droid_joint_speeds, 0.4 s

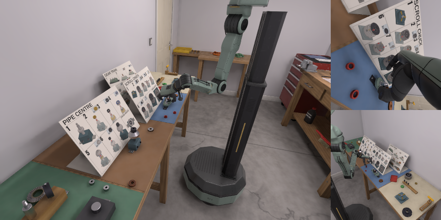R joints -56 4 109 -51 -101 25, 442 236 98, 9 -53 -85, 99 9 5, 40, tips 19 15 142, 20 97 144, 8 52 89, -13 49 79. Torso joints 748. Base. Camera 95 1312 654, 28 -83 -49, -94 -33 3

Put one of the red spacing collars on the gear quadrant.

[-0.23, -0.04, -0.24, 0.18, 0.46, 0.00, 0.64, 0.000, 0.000, 0.000, 0.000, 0.000, 0.000, 0.000, 0.000, 0.000, 0.000, 0.000, 0.000, 0.000, 0.000, 0.000, 0.000]
